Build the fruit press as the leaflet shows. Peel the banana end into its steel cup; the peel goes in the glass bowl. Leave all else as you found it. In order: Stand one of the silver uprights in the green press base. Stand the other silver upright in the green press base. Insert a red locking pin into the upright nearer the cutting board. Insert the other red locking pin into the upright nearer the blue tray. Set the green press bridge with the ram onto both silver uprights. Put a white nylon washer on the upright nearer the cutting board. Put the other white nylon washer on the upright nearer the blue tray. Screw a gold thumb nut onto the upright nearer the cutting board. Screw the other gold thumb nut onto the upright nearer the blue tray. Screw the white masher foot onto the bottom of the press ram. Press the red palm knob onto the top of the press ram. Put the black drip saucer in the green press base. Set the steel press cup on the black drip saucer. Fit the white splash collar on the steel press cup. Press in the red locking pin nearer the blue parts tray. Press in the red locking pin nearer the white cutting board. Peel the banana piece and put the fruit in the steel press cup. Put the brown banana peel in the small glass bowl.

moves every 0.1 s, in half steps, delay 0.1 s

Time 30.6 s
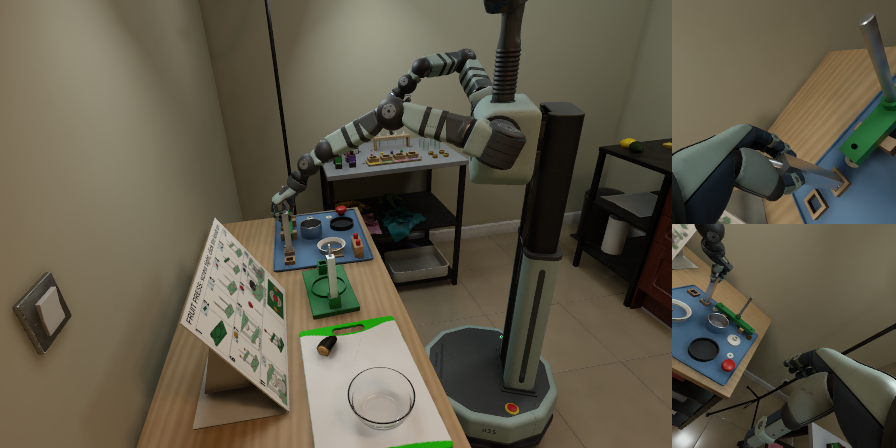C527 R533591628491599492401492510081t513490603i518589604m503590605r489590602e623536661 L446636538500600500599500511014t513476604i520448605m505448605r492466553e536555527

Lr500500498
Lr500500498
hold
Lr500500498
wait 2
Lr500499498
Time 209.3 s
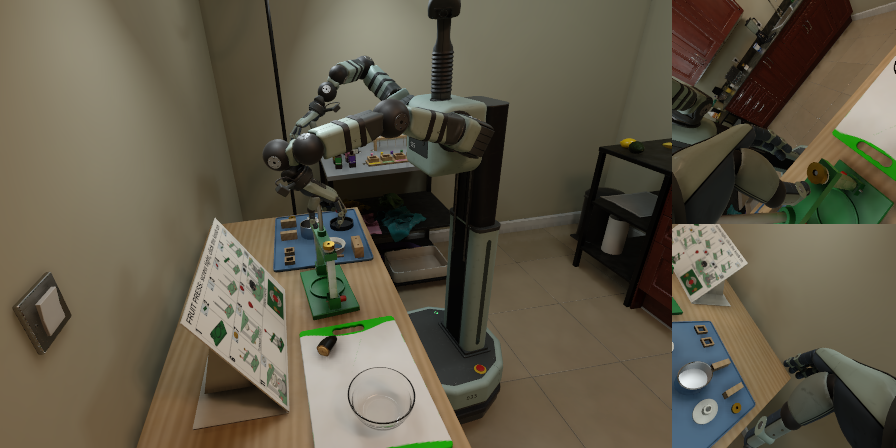C527 R465591604496599488409492459081t513490603i518589604m503590605r489590602e526537678 L486601462495600499403495477040t513487604i519435605m505434605r491466555e532544485

L500410516500438514500
L499434518498438512500
L499458520499436508500
L499476520501436504500
L499488520504436503500
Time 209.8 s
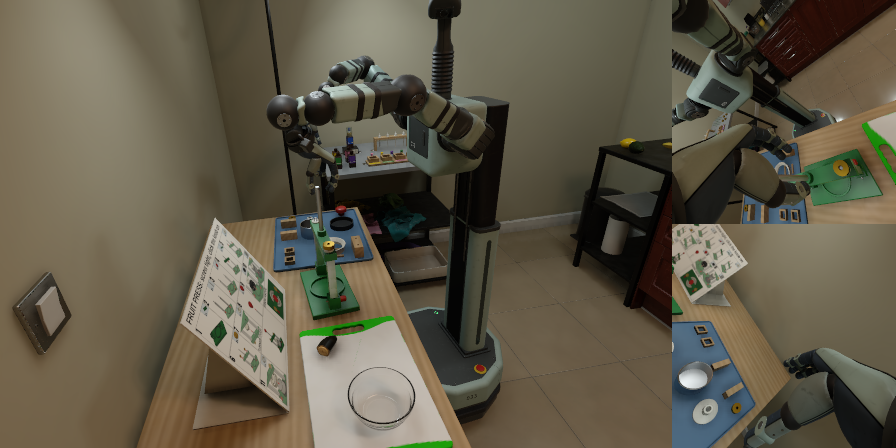C527 R465591604496599488409491459081t513490603i518589604m503590605r489590602e526537677 L484583467488599492436486424040t513487604i519435605m505434605r491466555e540534483

L501494520504436501500
L501496520502438500500
L501496522502438500500
L501498522504436501500
L501498522504436501500
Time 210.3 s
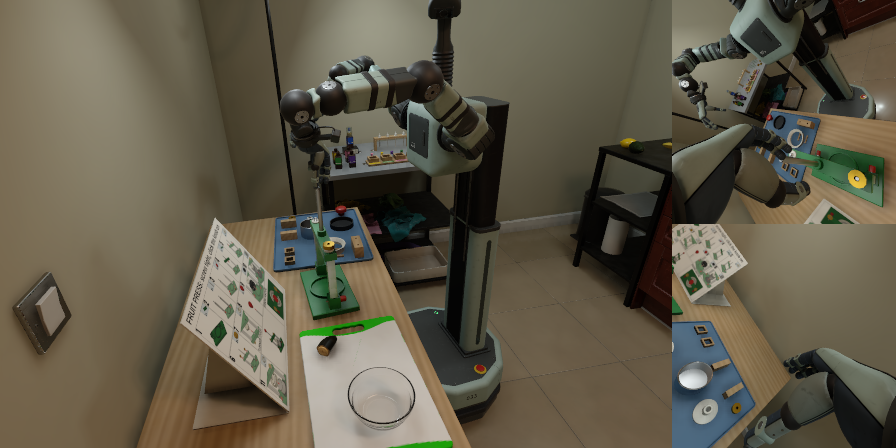C527 R465591604496599488409492459081t513490603i518589604m503590605r489590602e526537677 L483582472494599489482488402040t513487604i519435605m505434605r491466555e550527480

L503500521504436499500
L505498521504436499500
L505498523506436499500
L509498524506436501500
L511500524506436499500e549502471
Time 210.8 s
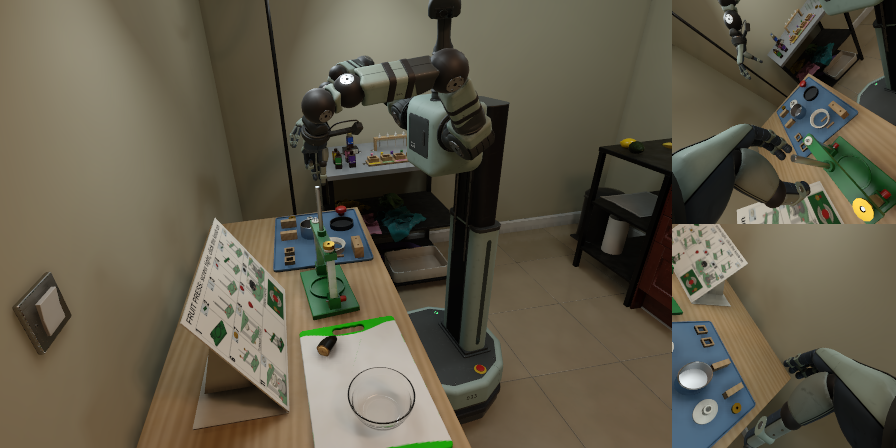C527 R465591604496599488409492459081t513490603i518589604m503590605r489590602e526537677 L484582477501600491539491408040t513487604i519435605m505434605r491466555e563523475

L514498524506438499500
L516498527508436499500
L518498527510436500500
L520502527510436500500
L520506525510438502500
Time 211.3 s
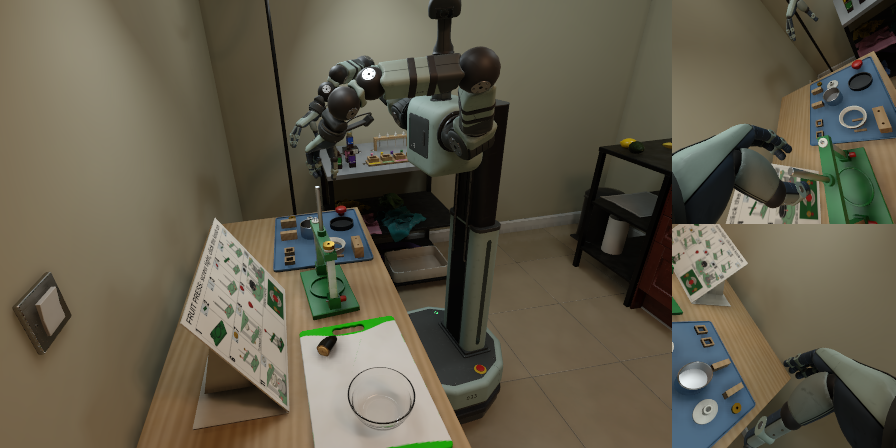C527 R465591604496599488409492459081t513490603i518589604m503590605r489590602e526537677 L487582484505600500583496444040t513487604i519435605m505434605r491466555e576524468

L523514524510436503500
L525524522509436507500e534526473
L528536518508440511500e524544461
L528542512506448515500e514552460
L523536506504462513500e506540471
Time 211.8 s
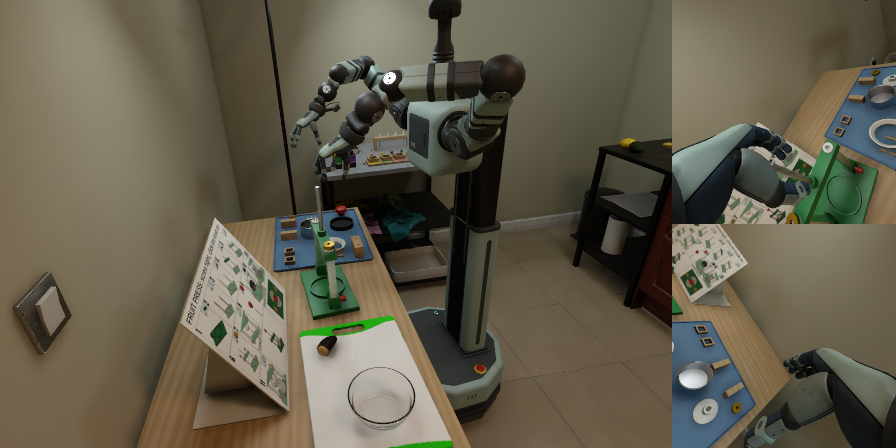C527 R465591604496599488409491459081t513490603i518589604m503590605r489590602e526537677 L494589490495600508600506499040t513487604i519435605m505434605r491466555e585532461

L512520502501480508500e500522486
L504506503
hold
hold
hold
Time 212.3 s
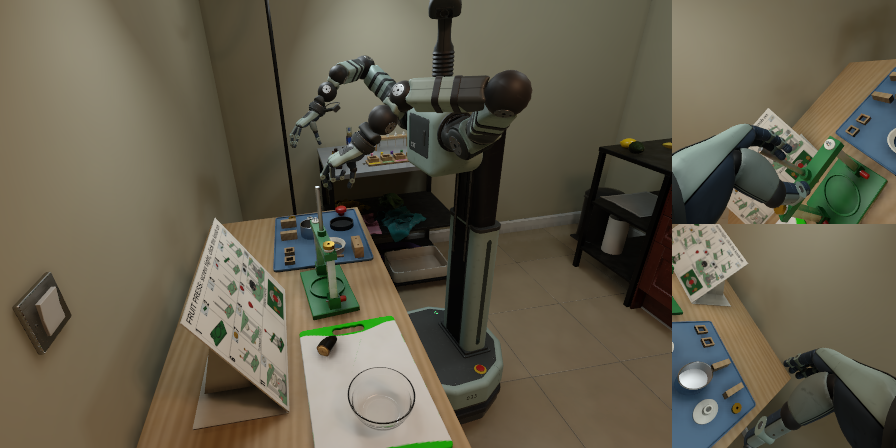C527 R465591604496599488409492459081t513490603i518589604m503590605r489590602e526537677 L495592491490599508599509508040t513487604i519435605m505434605r491466555e585535459

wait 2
Ri501500500r500487501
Ri502500500m501500500r500463494
Rm502500500r502447471
Rr502459456
Rr502483463
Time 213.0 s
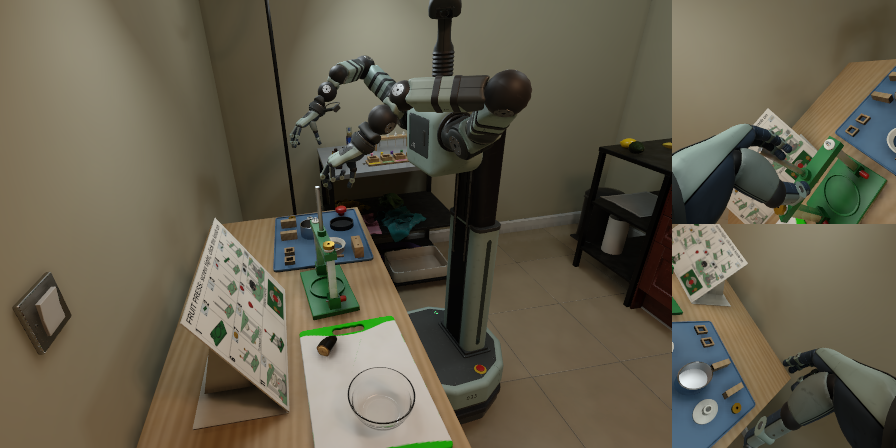C527 R465591604496599488409492459081t513490603i520589604m505590605r490542586e526537677 L495592491490599508599509508040t513487604i519435605m505434605r491466555e585535459

Rr501496482
Rr500499494
Rr500499496
B500505507
B500517522
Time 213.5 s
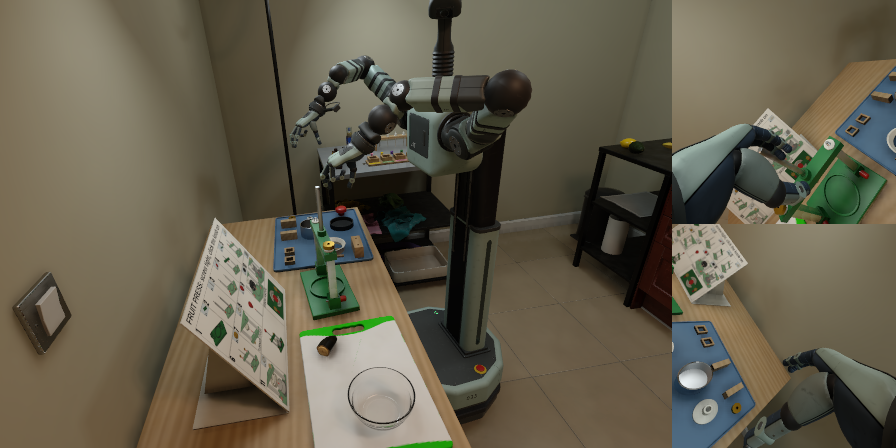C527 R465591604496599488409492459081t513489603i520589604m505590605r491533556e525537677 L495592491490599508599509508040t513487604i519435605m505434605r491466555e586535458

B500531540
B500542555
B500549564
L505500491502500500500 B500552567
B500549563
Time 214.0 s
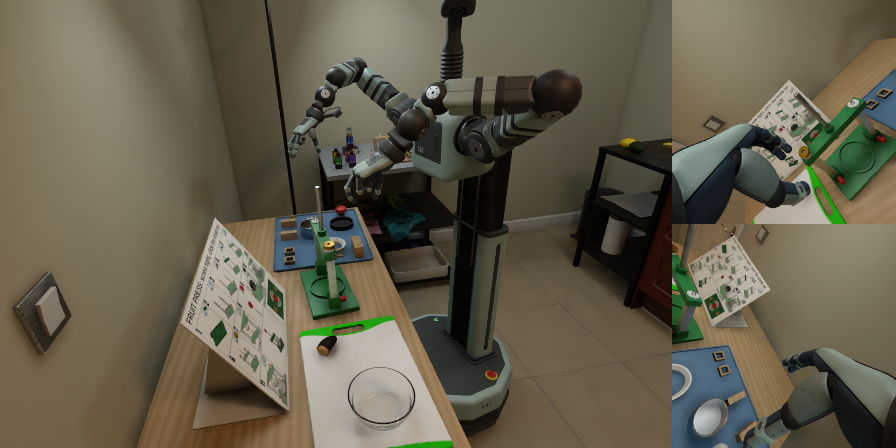C527 R468591563498599488418492443081t513489603i520589604m505590605r491533556e514536641 L517592456489599506596509525040t513487604i519435605m505434605r491466555e616535439

B500541554
B500529539
B499515521
hold
hold
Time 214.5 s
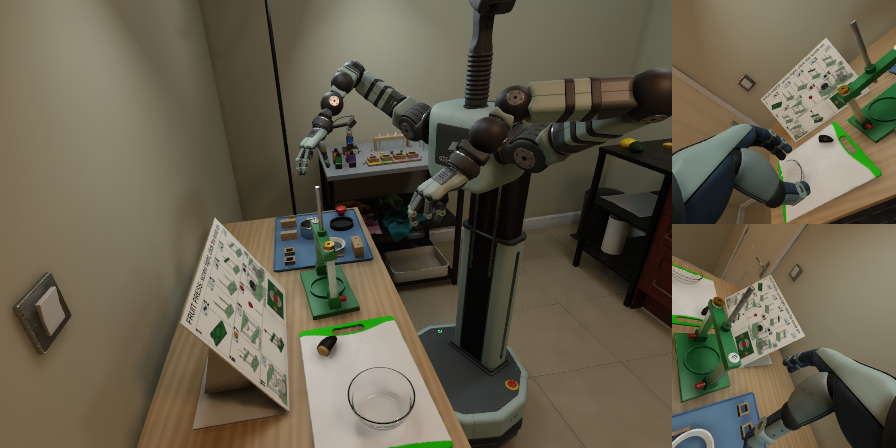C527 R477590529500599488427492432081t513489603i520589604m505590605r491533556e511537619 L541592431488599505592509539040t513487604i519435605m505434605r491466555e635534430

hold
hold
hold
hold
hold
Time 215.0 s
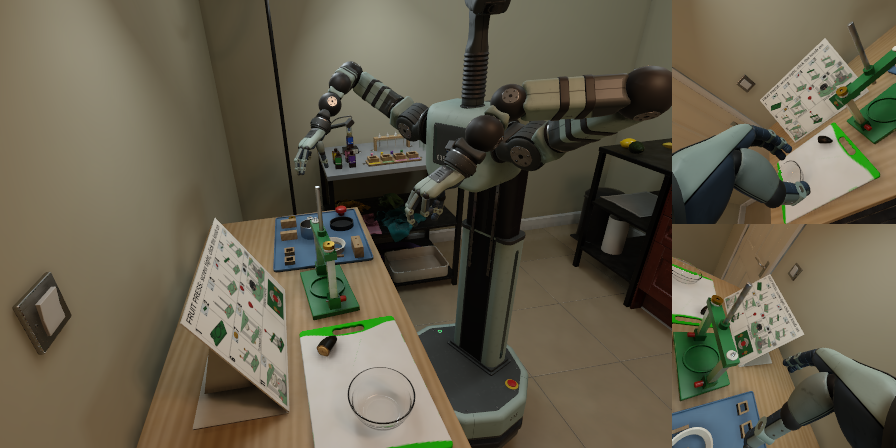C527 R476591530500599488427492432081t513489603i520589604m505590605r491533555e510537619 L539592432489599505592509539040t513487604i519435605m505434605r491466555e635535430

hold
hold
hold
R490524529502502500500t500502501i500495501m500498500e493532519
R479550556502504500500t500505501i500492501m500494500e490568541
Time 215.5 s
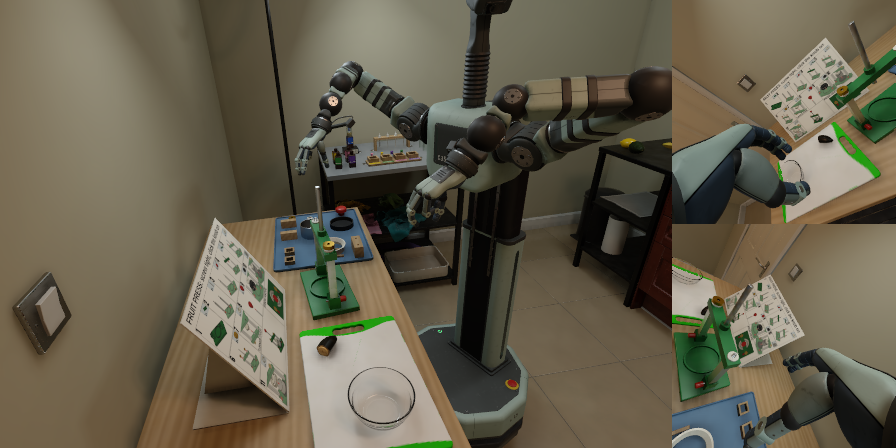C527 R475592532500599488426492433081t513490603i520588605m505589605r491533555e510539621 L540592432488599505592509539040t513487604i519435605m505434605r491466555e635535430

R470566576502506500500t500508501i500490501m500491500e496584550
R465570582504506501500t500510501i500490500m500490500
R465572582504506499500t500511500i500489500m500489500
R466570580504506499500t500511500i500489500m500489500e515594545
R468570580504506501500t500511500i500496500m500489500
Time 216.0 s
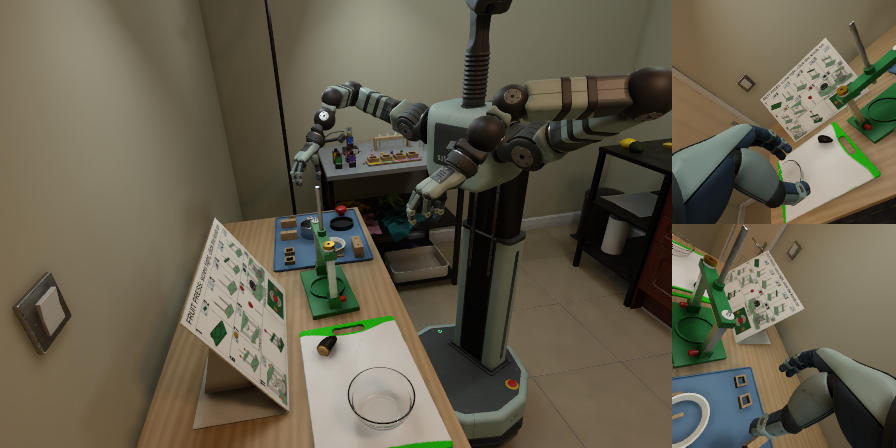C527 R467609550500600491423494436059t513503605i520572605m505576605r491533555e512562634 L539592433489599505592509539040t513487604i519435605m505434605r491466555e635535430

R467570582504506501500t500505500i500496500m500495500
R466568580504506501500t500504500i500497500m500495500
R466570580504506501500t500499500i501500500m500499500
R466572578506506501500t501514498i500493499m500492498r500501499
R466570578506506501500t500501500i500499500m500499500r500501500
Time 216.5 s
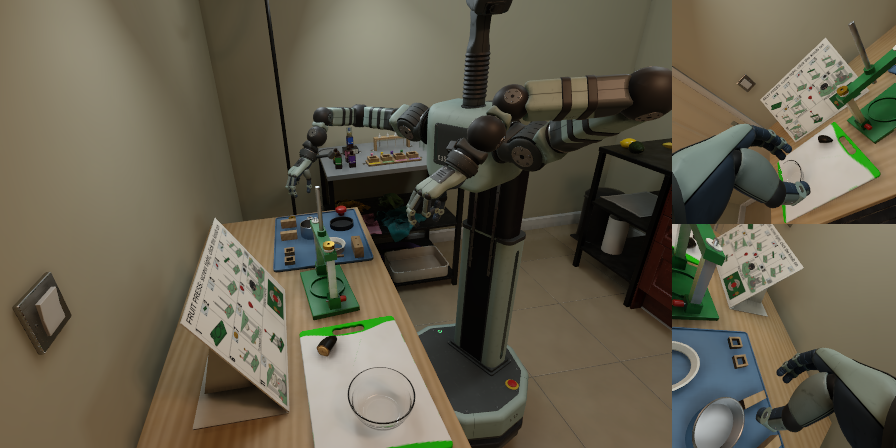C527 R457628571500600494420496440044t513510605i520567606m505567605r491533555e520581641 L539592433489599505592509539040t513487604i519435605m505434605r491466555e635535430

R466570580504506501500t500503500i500498500m500498500
R468568578504506501500t499496500i500502500m500502501
R468570578504506501500
R468568578504506501500
R468566576504506501500
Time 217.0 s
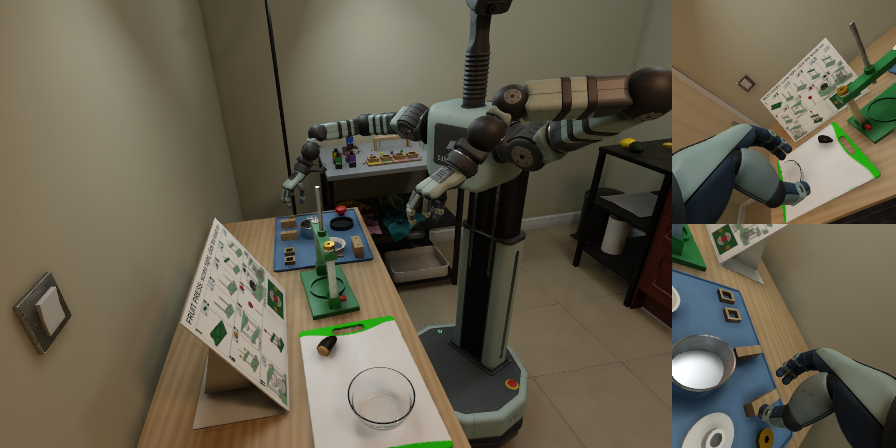C527 R446648594500600498417499445040t513513604i520566605m505565605r491534555e524587643 L539592433489599505592509539040t513487604i519435605m505434605r491466555e635535430

R471558568504506501500
R483534542
R496510516
R502498500
hold
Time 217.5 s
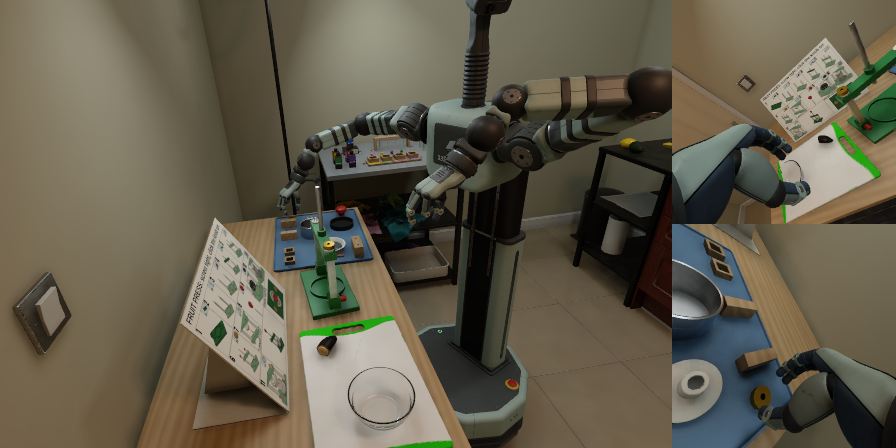C527 R442657604500600500415500447040t512513604i520566605m505565605r491534555e522586642 L539592433489599505592509539040t513487604i519435605m505434605r491466555e635535430

hold
hold
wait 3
R502498498
hold
R502498498
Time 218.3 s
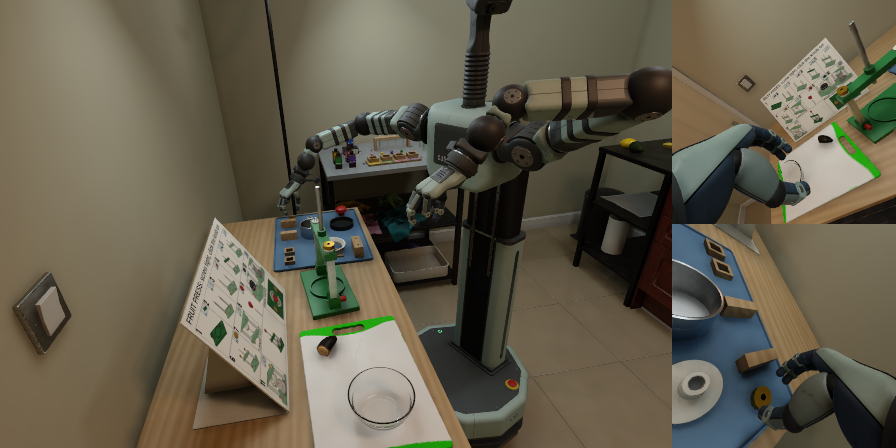C527 R442657603500600500415500447040t512513604i520566605m505565605r491534555e522586642 L539592433489599505592509539040t513487604i519435605m505434605r491466555e635535430

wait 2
R502518502e491502495
R499536506
R499540506
R501532504
R504518501e487488494
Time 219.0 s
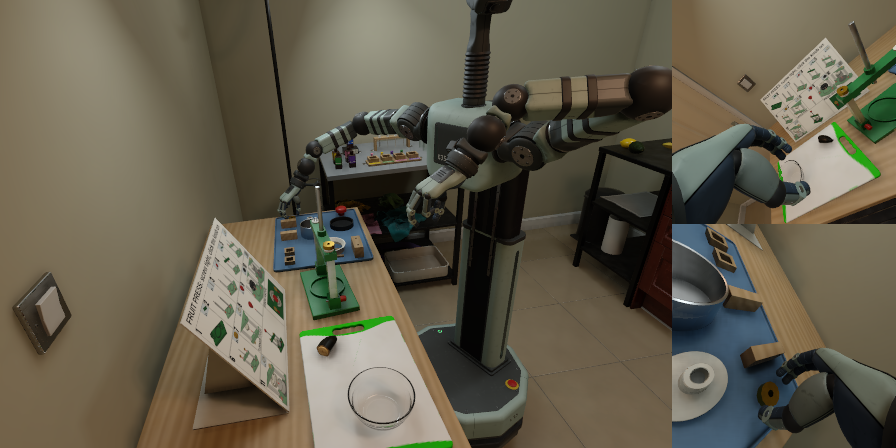C527 R441664604500600500415500447040t512513604i520566605m505565605r491534555e520585641 L539592433489599505592509539040t513487604i519435605m505434605r491466555e635535430

Re490490497
hold
hold
hold
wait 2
R504496503
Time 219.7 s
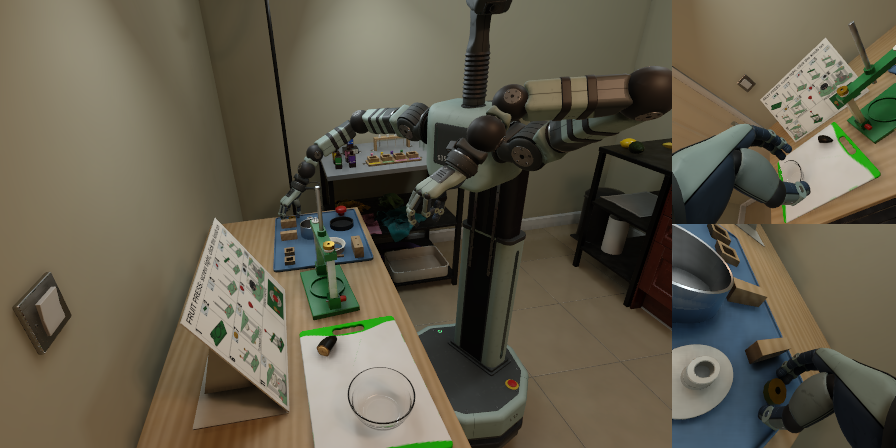C527 R441665604500600500415500447040t512513604i520566605m505565605r491534555e519583640 L539592433489599505592509539040t513487604i519435605m505434605r491466555e635535430

hold
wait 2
Rt500502500i500498500m500498500
Rt500505500i500495500m500495500
Rm500495500
Rt500504500i500495500m500495500
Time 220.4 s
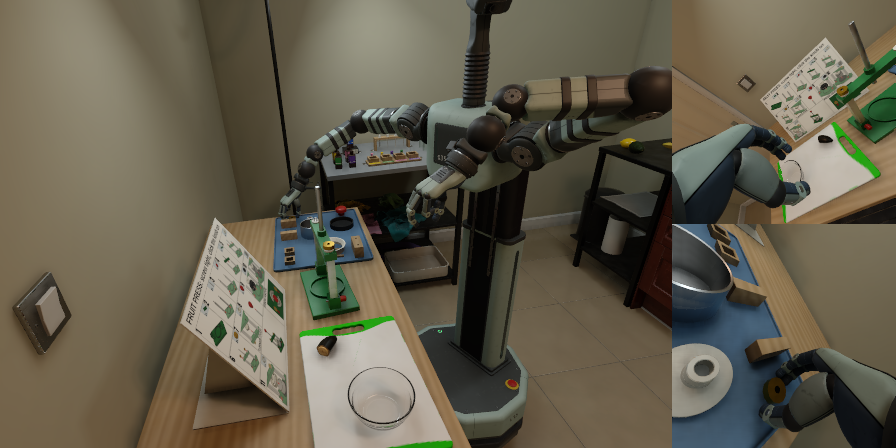C527 R441665604500600500415500447033t513516604i520562605m505561605r491534555e519583640 L539592433489599505592509539040t513487604i519435605m505434605r491466555e635535430

Rt500504500i500496500m500495500
Ri500496500m500495500
Rt500503500i500496500m500495500
Rt500499500i500495500m500499500
Rt500504500i500499500m500498499
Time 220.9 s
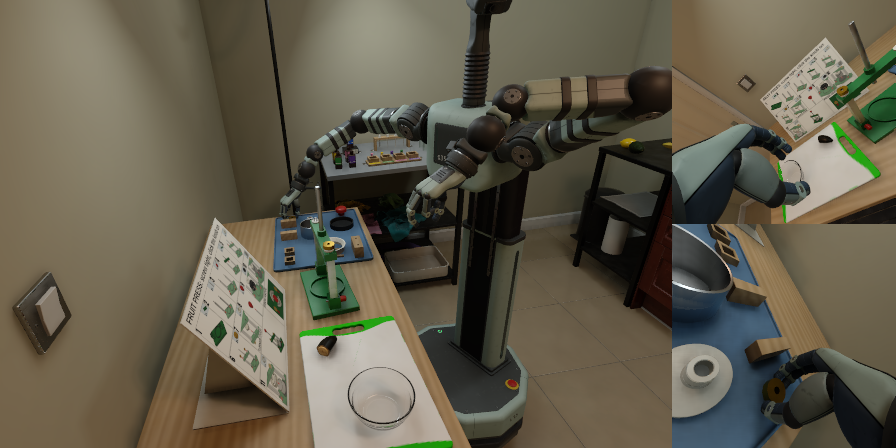C527 R441665604500600500415500447026t513518604i520557605m505556606r491534555e519583640 L539592433489599505592509539040t513487604i519435605m505434605r491466555e635535430

Rt501510498i499498499m500496498r500500498
Rt501514497i499497499m500495498
Rt501512497i499496499r500500498
Rt501512497i499493499m500493498r500500498
Rr500500498
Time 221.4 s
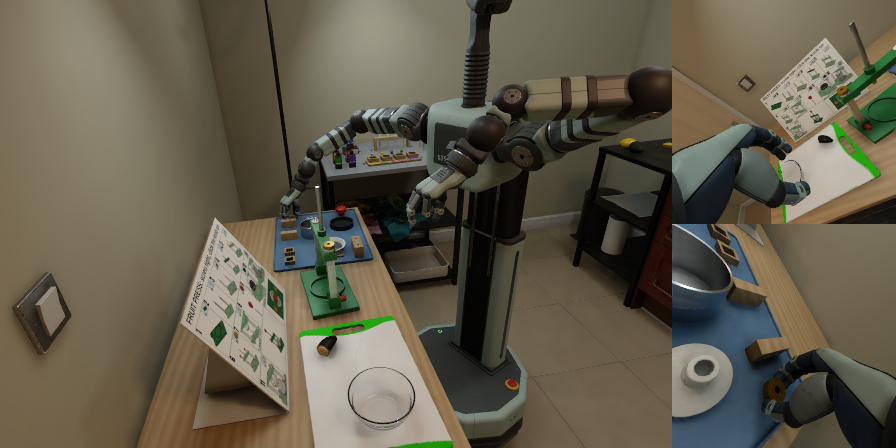C527 R441665604500600500415500447023t513521604i520557605m505556605r491534553e519583640 L539592433489599505592509539040t513487604i519435605m505434605r491466555e635535430

Rt501512497r500500498
R504496501t501513497r500500498
R504486501r500500498
R504474499t501514497i499493498m500493497r500500498
R503456496500502498500r500501498
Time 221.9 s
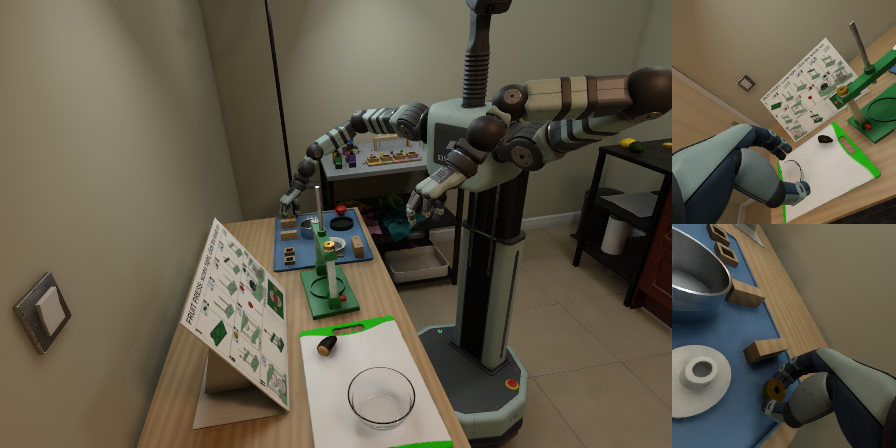C527 R441663604500600500415500447023t513520604i520557606m505555605r491534550e520583641 L539592433489599505592509539040t513487604i519435605m505434605r491466555e635535430

R501440494499504494500
R495434477491518480500
R492440460481534467500r500501498
R487444452478544460500
R487448450478546456500
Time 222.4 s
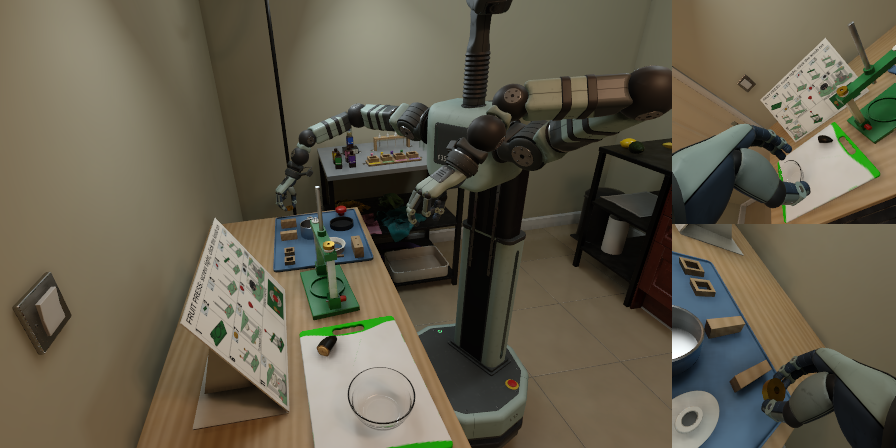C527 R440647596522596484407516468023t513520604i520556605m505555605r491536547e513571636 L539592433489599505592509539040t513487604i519435605m505434605r491466555e635535430

R490450448478546456500
R490450444480548457500
R493452442486550457500
R495452441492552458500
R495452437498554459500
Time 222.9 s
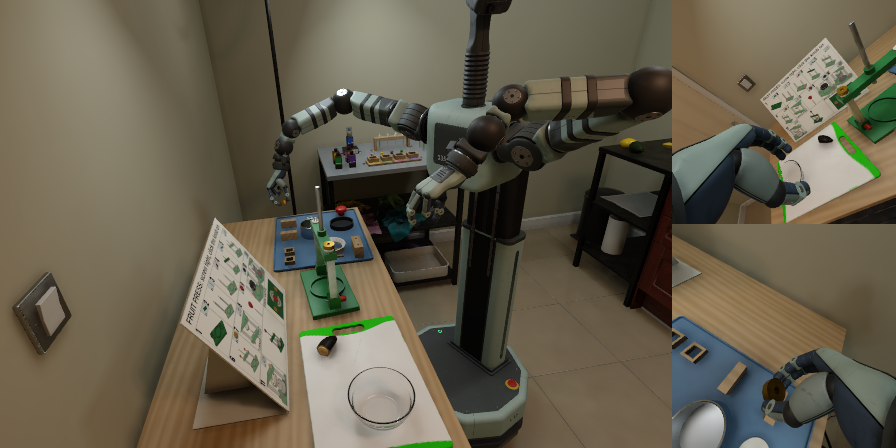C527 R438636581542581460412547501023t513520604i520556605m505555605r491536547e501558621 L539592433489599505592509539040t513487604i519435605m505434605r491466555e635535430

R496454435502554460500
R498456433506554460500
R502456432510554461500
R507458430514554464500
R511460427515556468500
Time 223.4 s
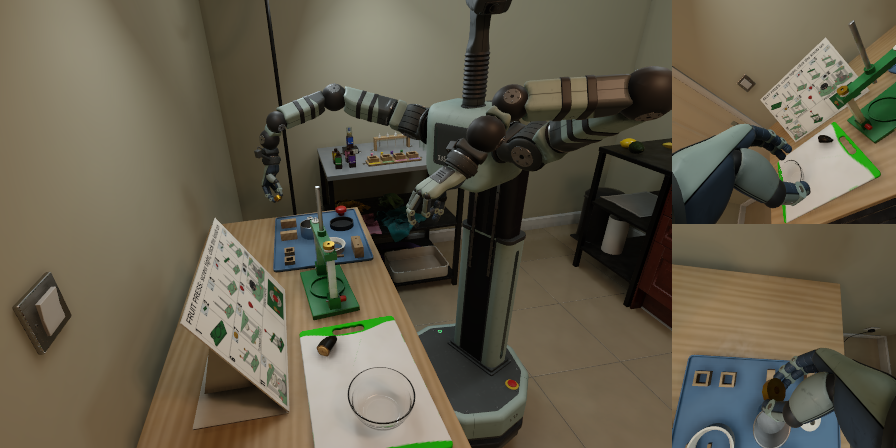C527 R438623561544568441448573545023t513520604i520557605m505555605r491536547e493551598 L539592432489599505592509539040t513487604i519435605m505434605r491466555e635535430

R517464426521556471500
R522466424524554473500
R524470425528554474500e503488371
R528472423530554476500e514488367
R532468422533554481500e526492370
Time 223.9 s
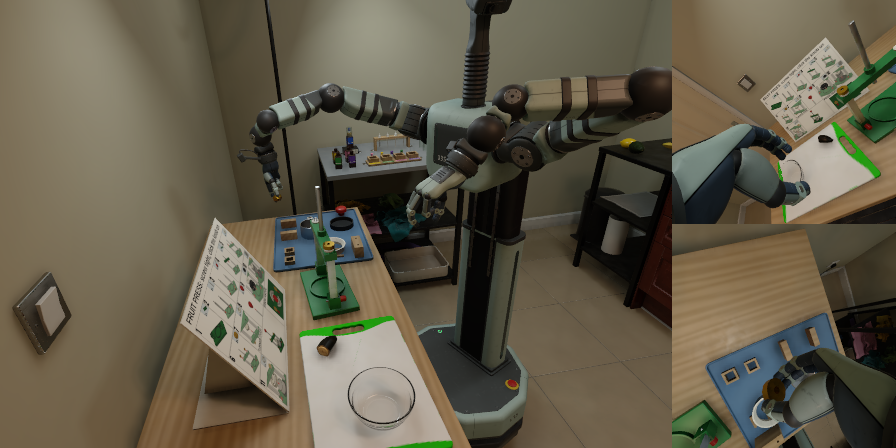C527 R442617543532572439490567574023t513520604i520557605m505555605r491536547e493547569 L539592432489599505592509539040t513487604i519435605m505434605r491466555e635535430

R540472421537554485500e531506377
R550474423538554488500e538514380
R556476424540552492500
R562478424543550496500
R570480426545548499500e558512410
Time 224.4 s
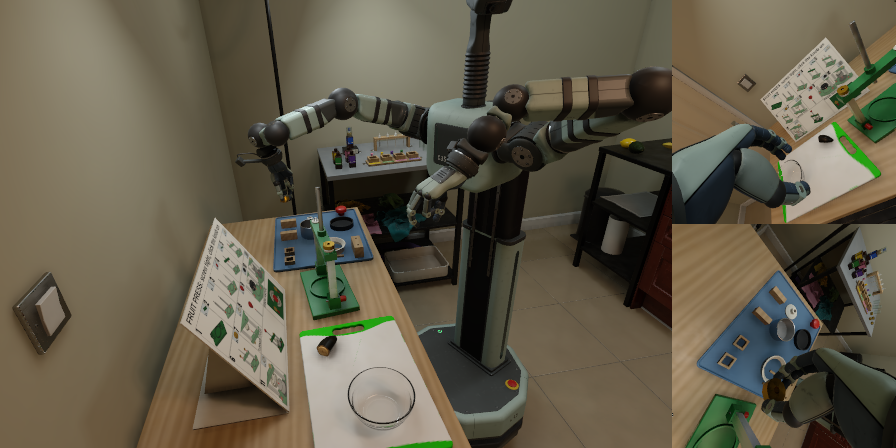C527 R456610521511591460538533586023t513520604i520557605m505555605r491536547e504549540 L540592432489599505592509539040t513487604i519435605m505434605r491466555e636535430

R574482426546548501500t500514496i500493498m500494498e558510424
R573482432546546503500e552514437
R566486439542542502500e542524450
R556490448536536501500e527522468
R544502460530530503500e511516483
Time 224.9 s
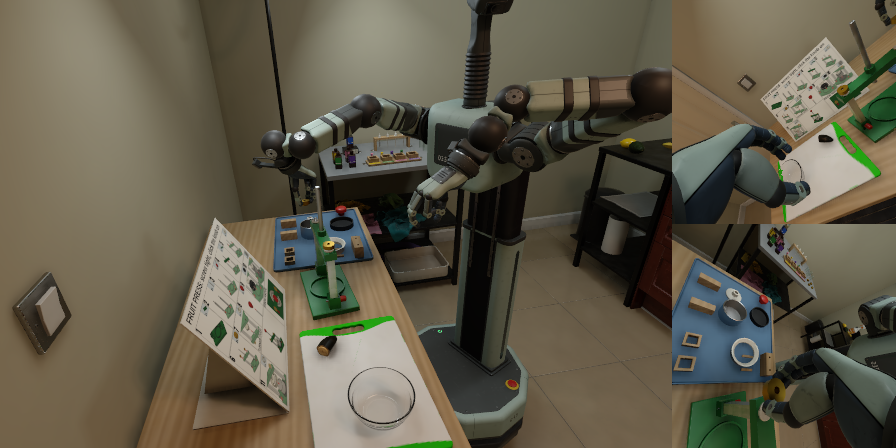C527 R471607506501600491565506575023t512520604i521556605m506555605r491536547e517552525 L540592432488599505592509539040t513487604i519435605m505434605r491466555e636535430

R530526476520520501500e499518494
R516538490510510502500e490522498
R506526499
R504506503500502500500
Rt502514496
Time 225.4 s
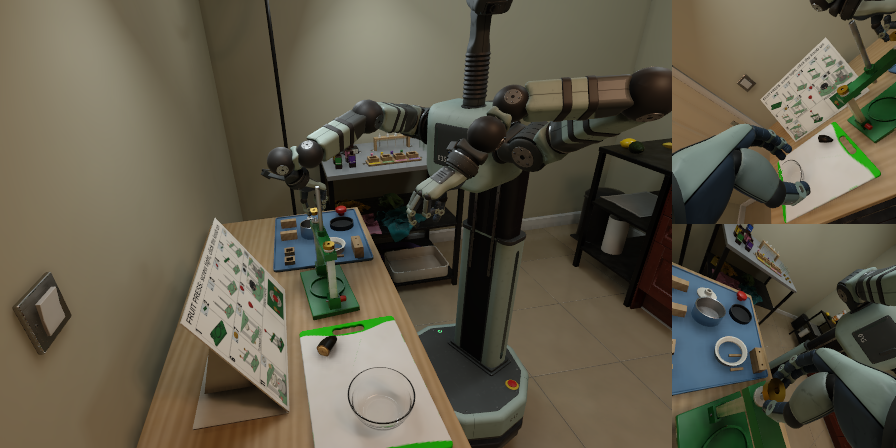C527 R475613502500600502572499569023t512520604i521556605m506555605r491536547e517555524 L540592432488599505592509539040t513487604i519435605m505434605r491466555e635535430

hold
hold
hold
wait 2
Rt503514497
R501500506
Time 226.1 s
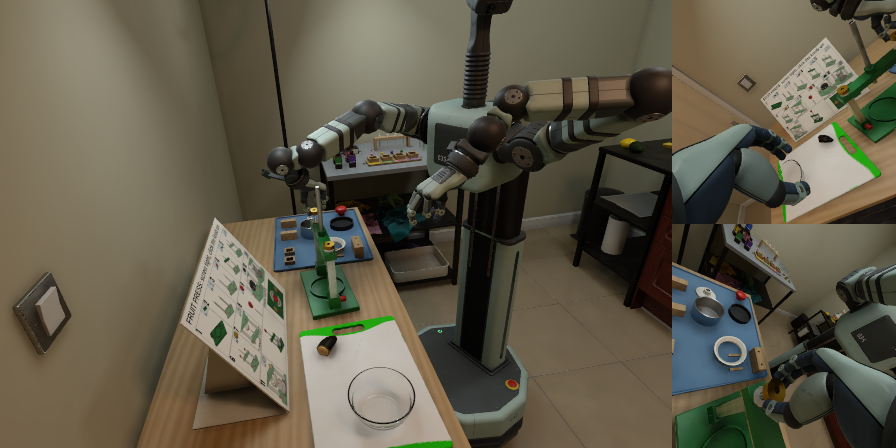C527 R475613502500600501572499569023t512521604i521556605m506555605r491536547e517555524 L540592432488599505592509539040t513487604i519435605m505434605r491466555e635535430

R499500508
hold
hold
hold
R506502501
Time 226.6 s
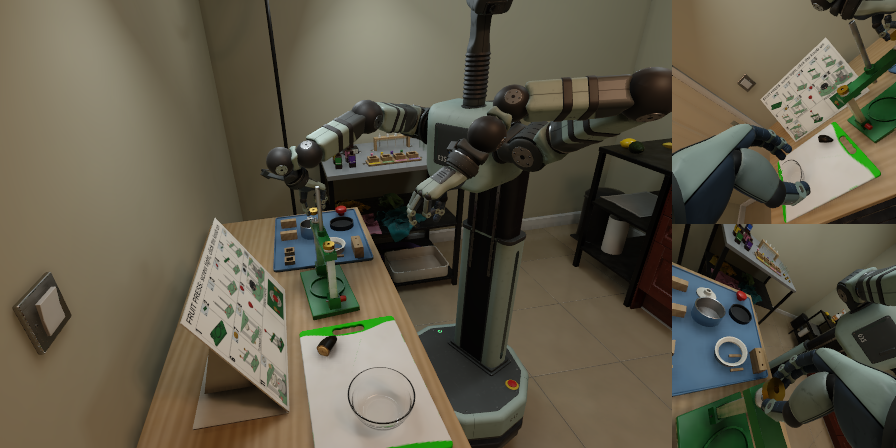C527 R475613503500600501573499569023t514521604i521556605m506555605r491536547e517555524 L540592432488599505592509539040t513487604i519435605m505434605r491466555e635535430

R509506497
R508506499
hold
hold
hold
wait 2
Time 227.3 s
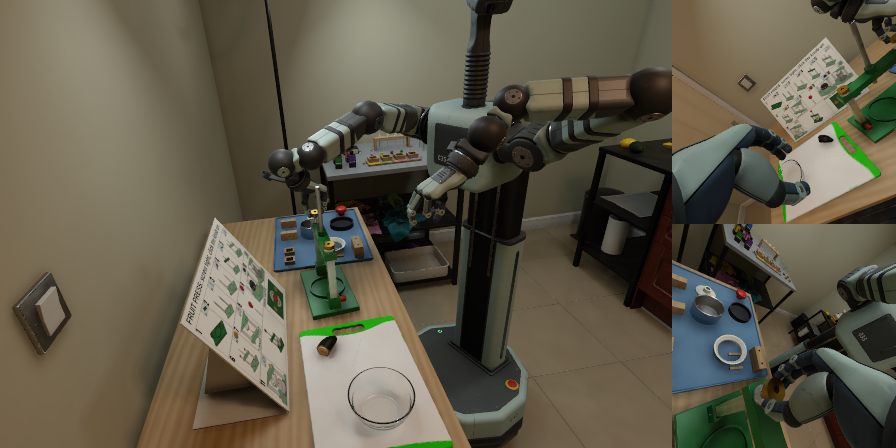C527 R476614502500600501572499569023t514521604i521556605m506555605r491536547e517555524 L540592432488599505592509539040t513487604i519435605m505434605r491466555e635535430

hold
R503500505
R504504503e497500504
R504508503e493500505
R501510504e495502505
R501510504
R503510505
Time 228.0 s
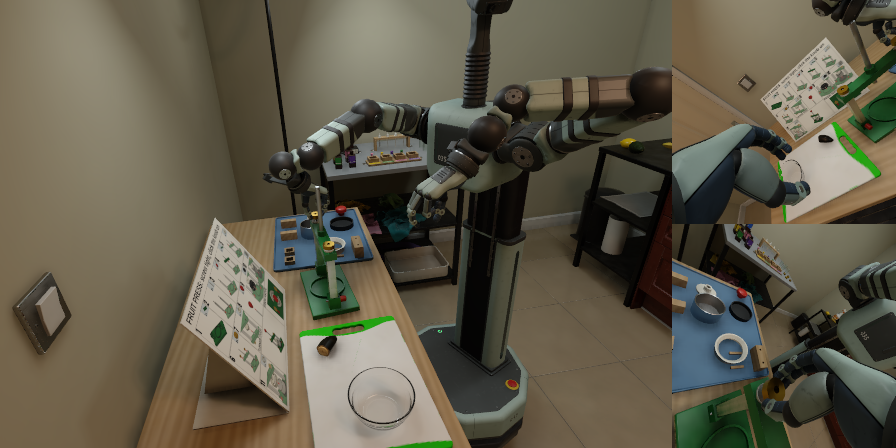C527 R476616502500600501573499569023t514521604i521556605m506555605r491536547e516554525 L540592432488599505592509539040t513487604i519435605m505434605r491466555e635535430

R504508503
hold
R501498504
R501498504
hold
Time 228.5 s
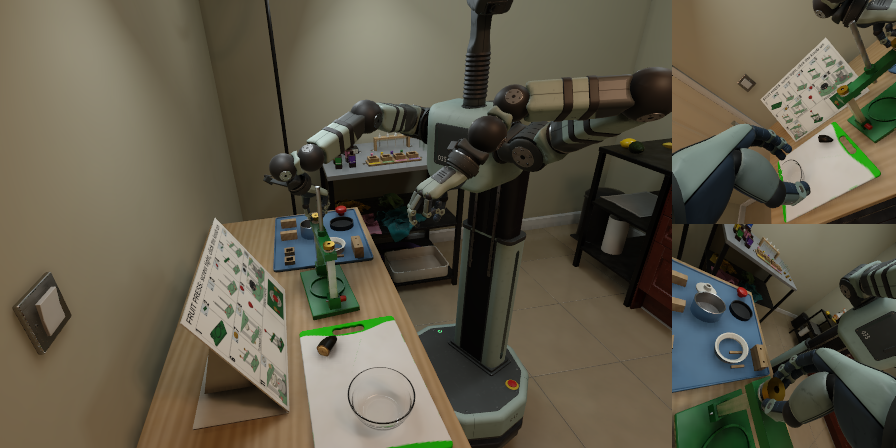C527 R476617502500600501573499569023t514521604i521557605m506555605r491536547e516555525 L540592432488599505592509539040t513487604i519435605m505434605r491466555e635535430

hold
Rt500514497i498493498m499494499
hold
R503500505500504500500
R502500502500510500500
R502500502500524500500
R502500502500542500500
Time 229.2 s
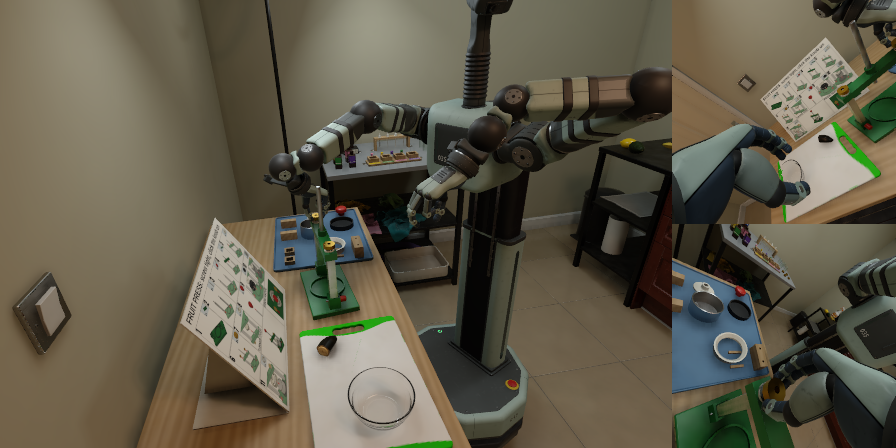C527 R476617502500600501576499565023t512521604i520557605m505555606r491536547e515556525 L540592432488599505592509539040t513487604i519435605m505434605r491466555e635535430

R502500502500564502500
R502500502500586502500e462508535
R502500502498602500500
R502502502498608500500
R502502500500598500500e466510539
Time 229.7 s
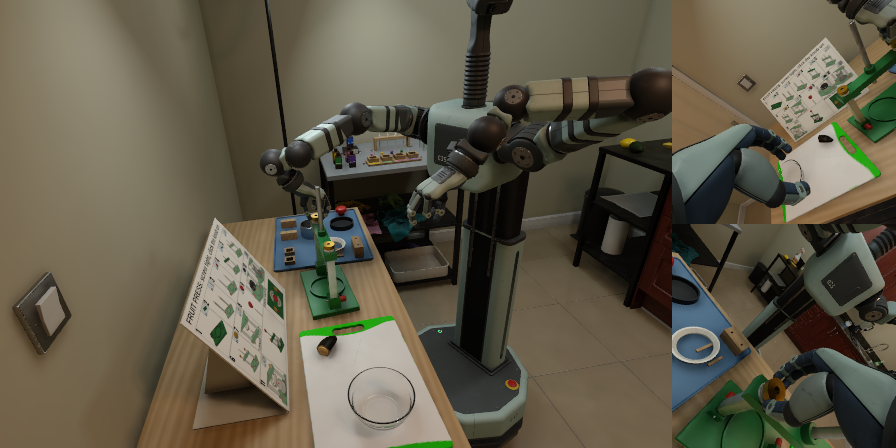C527 R476617501501600500600499500023t512521604i520557605m505555606r491536547e506557534 L540592432488599505592509539040t513487604i519435605m505434605r491466555e635535430

R502502502500566500500e470506536
R502500500500540498500e471496544
R500498500500520500500e478494535
hold
hold
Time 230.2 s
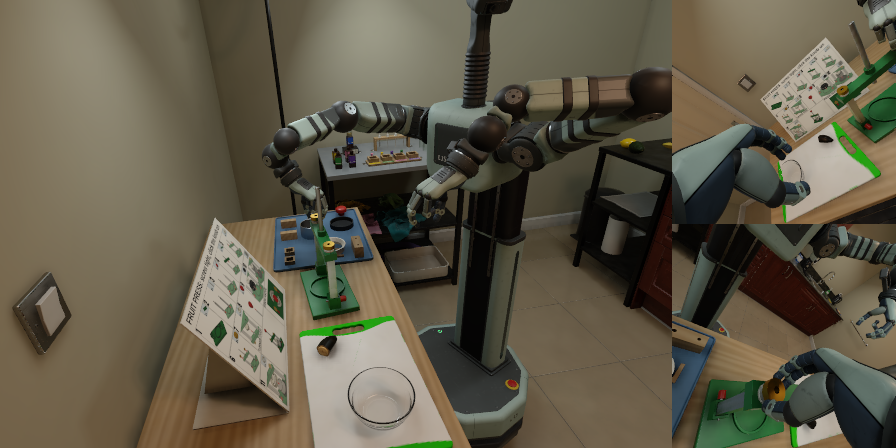C527 R475617501501600500589499455023t512520605i520557605m505555606r491536547e500557543 L540592432488599505592509539040t513487604i519435605m505434605r491466555e636535430

hold
R504500501
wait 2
Rt501508498i499496499m500497499
R504500501500498500500t500501500i500499500m500499500
Rt500499500i500501500m500501500
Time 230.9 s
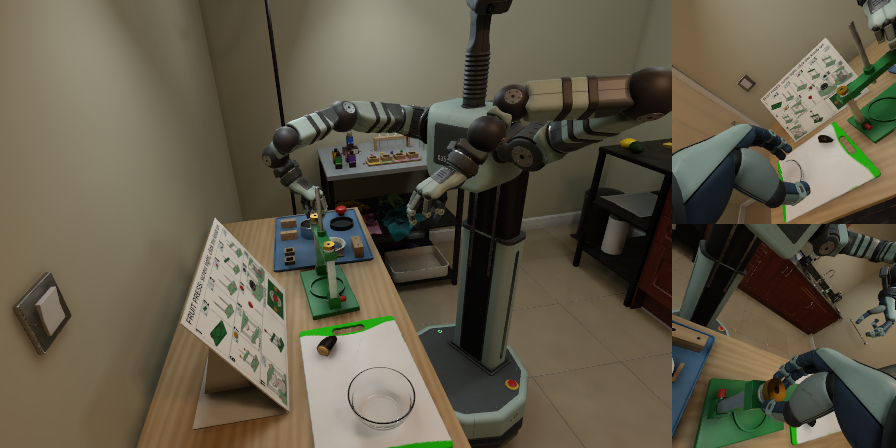C527 R475617501501600500590499456024t512519605i520557605m505555606r491536547e500557542 L540592432488599505592509539040t513487604i519435605m505434605r491466555e635535430

R504500503500496500500
R504504503500492500500t500500499i500501500m500502500
R505508505500484500500t500499500i500501500m500502500
R503506505498462500500t500496500i500505500m500505500
R503502505498440500500t500493500i500509500m500510499r500499504
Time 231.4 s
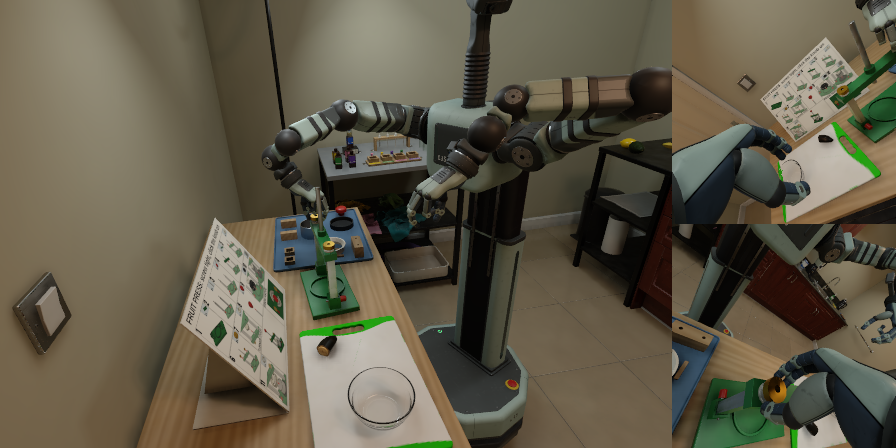C527 R476618501501600500595499469029t512517605i520559605m505558606r491536547e502556541 L540592432489599505592509539040t513487604i519435605m505434605r491466555e636535430

R503498505500426500500t500495500i500507500
R503498505500412500500t500498500i500503500m500505499r500499504
R503498505500400500500r500499504
R501498504498394502500m501500500r500499504
R501498504498404500500r500499504
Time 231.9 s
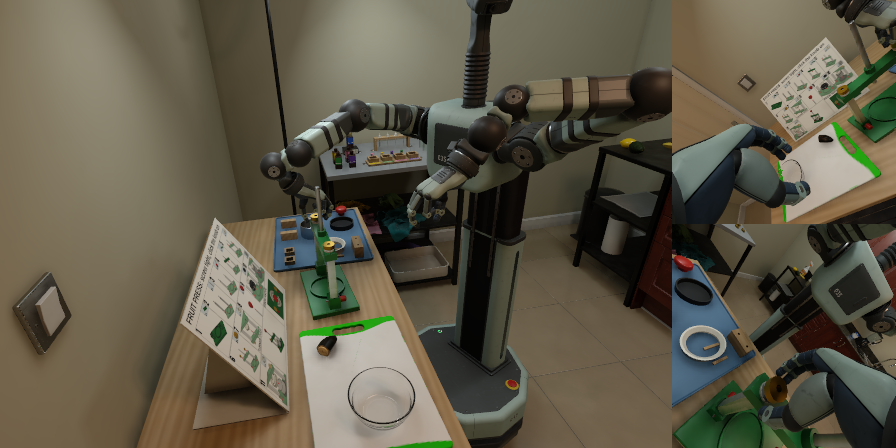C527 R476618501500600501588499548041t512512605i520566605m505566605r492534553e511554530 L540592432488599505592509539040t513487604i519435605m505434605r491466555e636535430

R501498504498440500500
hold
hold
hold
hold
